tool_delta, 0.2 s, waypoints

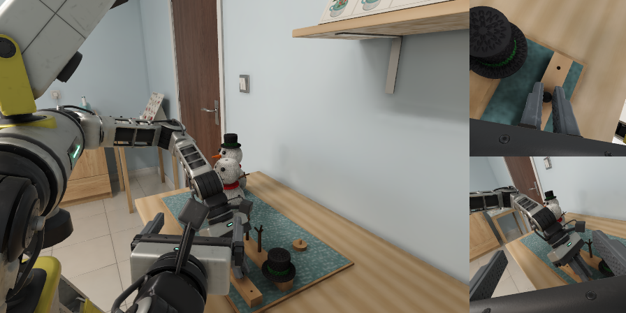R -61 229 369, 4 7 100, 100 5 -5, 110. L 7 445 519, 36 85 -39, -74 0 -68, 13. Base. Camera 498, -1 31 95, 100 2 0

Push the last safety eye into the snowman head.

R500500500 L512499480500500500487 B500500500
